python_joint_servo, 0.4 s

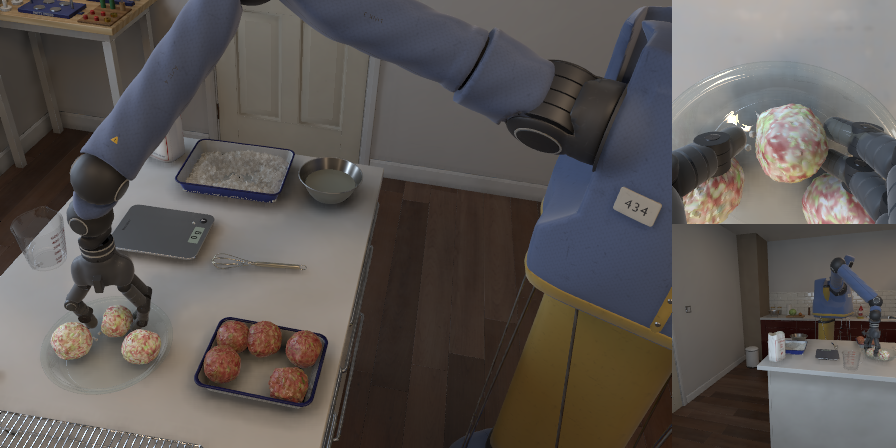R joints -40 117 -6 87 -41 22 -23, 595 -847 943, 1 0 -100, -64 77 -1, 65, tips 0 -44 177, 15 43 178, -15 43 178. Torso joints 806. Base. Camera 1088 -60 1890, -67 -40 -62, -55 83 6
arm.servo_j([-0.705, 2.051, -0.100, 1.523, -0.710, 0.382, -0.403])
arm.gripper.move(0.065)
arm.move_thumb(0.000, -0.044, 0.177)
arm.move_index(0.015, 0.043, 0.178)
arm.move_middle(-0.015, 0.043, 0.178)
torso.move(0.806)
base.move(0.000, 0.000, 0.000)

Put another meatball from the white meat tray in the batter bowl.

arm.servo_j([-0.649, 2.060, -0.126, 1.536, -0.735, 0.396, -0.408])
arm.gripper.move(0.068)
arm.move_thumb(0.000, -0.046, 0.177)
arm.move_index(0.015, 0.045, 0.178)
arm.move_middle(-0.015, 0.045, 0.178)
